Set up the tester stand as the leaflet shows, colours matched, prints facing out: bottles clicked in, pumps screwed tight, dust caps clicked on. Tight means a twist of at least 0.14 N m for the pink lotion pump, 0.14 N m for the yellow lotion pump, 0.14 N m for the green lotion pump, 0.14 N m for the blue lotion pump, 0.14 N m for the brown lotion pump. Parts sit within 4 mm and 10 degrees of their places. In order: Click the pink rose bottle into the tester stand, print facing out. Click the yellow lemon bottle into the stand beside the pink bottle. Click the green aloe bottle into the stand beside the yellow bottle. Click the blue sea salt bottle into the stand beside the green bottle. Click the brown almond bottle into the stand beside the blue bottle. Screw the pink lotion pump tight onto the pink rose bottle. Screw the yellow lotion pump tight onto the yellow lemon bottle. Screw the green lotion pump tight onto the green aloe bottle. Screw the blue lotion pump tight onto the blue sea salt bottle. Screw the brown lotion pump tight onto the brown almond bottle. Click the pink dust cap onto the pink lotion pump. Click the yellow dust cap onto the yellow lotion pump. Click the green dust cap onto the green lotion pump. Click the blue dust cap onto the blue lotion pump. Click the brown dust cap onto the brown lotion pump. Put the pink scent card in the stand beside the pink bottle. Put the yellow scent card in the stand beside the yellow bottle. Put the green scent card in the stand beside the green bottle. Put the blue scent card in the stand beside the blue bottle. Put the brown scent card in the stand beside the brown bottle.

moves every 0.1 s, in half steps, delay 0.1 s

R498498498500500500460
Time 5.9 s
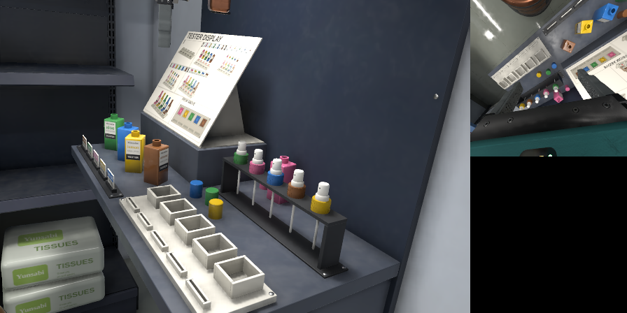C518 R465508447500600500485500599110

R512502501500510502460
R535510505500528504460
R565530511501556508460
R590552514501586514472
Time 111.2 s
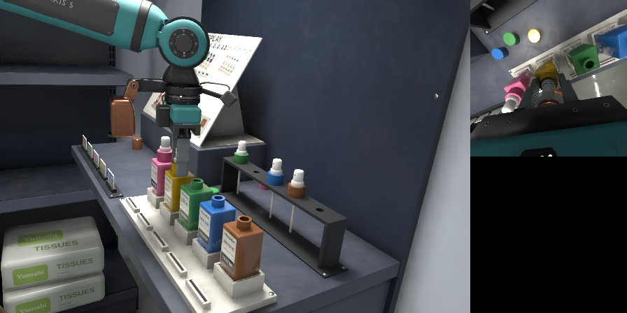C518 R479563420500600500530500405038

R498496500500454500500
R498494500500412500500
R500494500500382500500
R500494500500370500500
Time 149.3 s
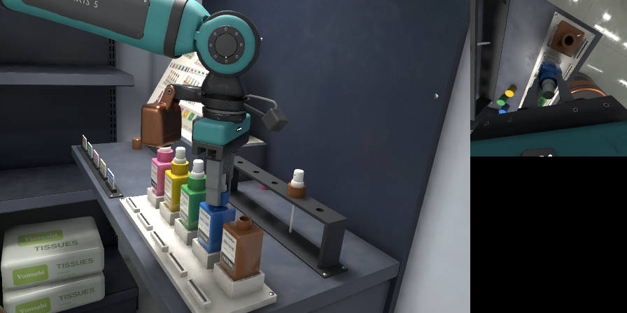C518 R498562387500600500463500407030

R498500502500590500500
R498502502500622500500
R498502500500632500500
R498502500500634500500
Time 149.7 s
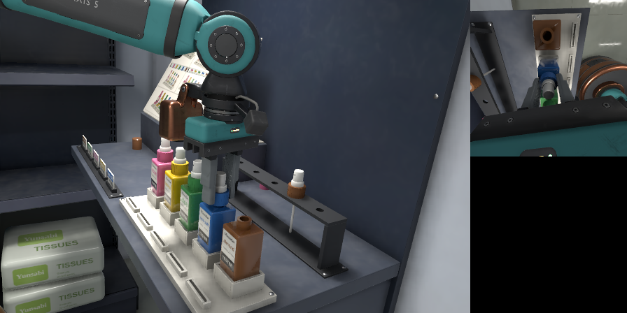C518 R498562387500600500420500440031

R498502500500636500500
R498502500500636500500
R498502500500636500500
R498502500500634500500
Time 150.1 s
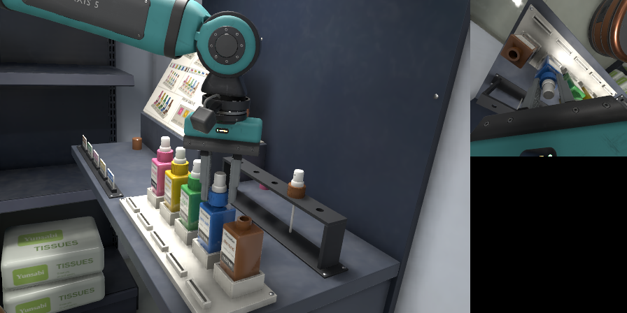C518 R498562387500600500404500529031

R498502500500634500500
R498502502500634500500
R498502502500636500500
R498502502500636500500
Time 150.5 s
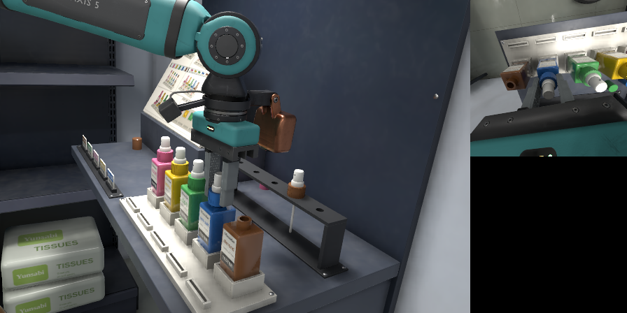C518 R498562387500600500448500586031

R498502500500636500500
R498502500500634500500
R498502502500634500500
R498502502500636500500
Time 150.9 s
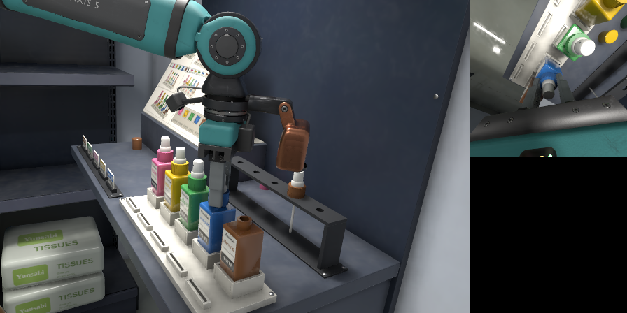C518 R498562387500600500529500596031

R498502502500636500500
R498502502500636500500
R498502502500634500500
R498502502500634500500
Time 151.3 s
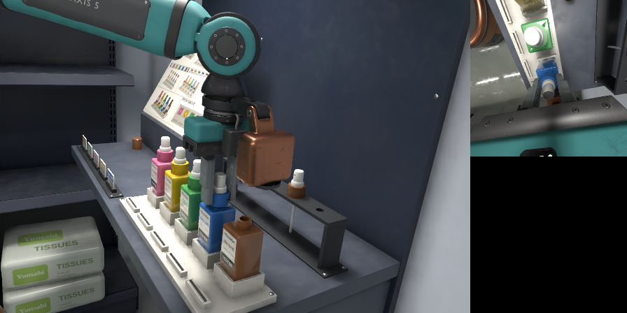C518 R498562387500600500595500532031

R498502502500634500500
R498502502500636500500
R498502502500636500500
R498502502500636500500
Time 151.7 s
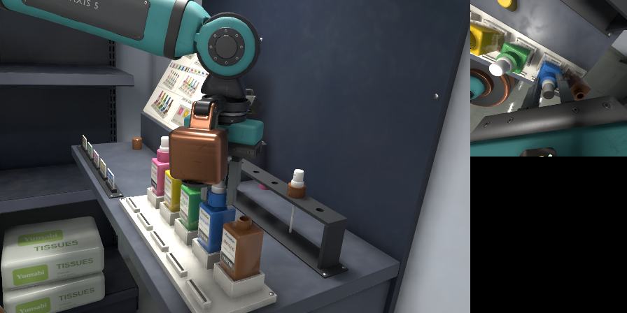C518 R498562387500600500592500461031

R498502500500634500500
R498502500500634500500
R498502500500608500500
R498502502500572500510
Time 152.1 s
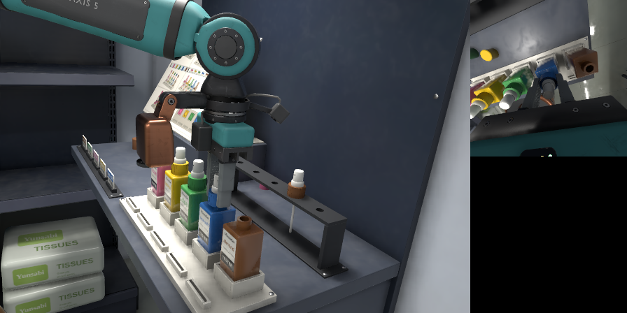C518 R498562387500600500533500406031

R498500502500536500508
R498498500500512500500
R498494500500470500500
R498492500500422500500
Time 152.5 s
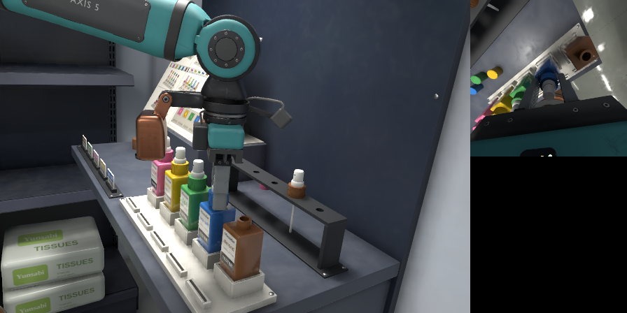C518 R498563387500600500516500401039

R498494502500386500500
R498494500500372500500
R498496500500368500500
R498496500500368500500
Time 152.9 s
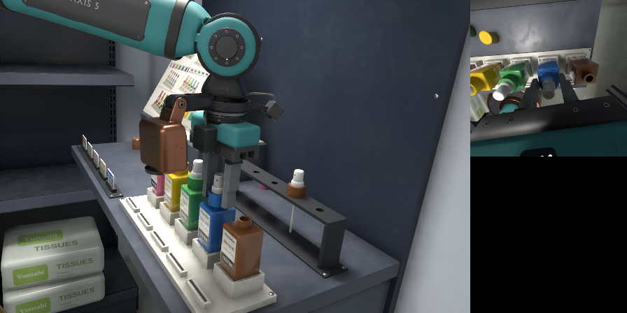C518 R498562387500600500572500430039

R498498502500368498500
R498498502500368498500
R498498502500368498500
R498496500500368500500
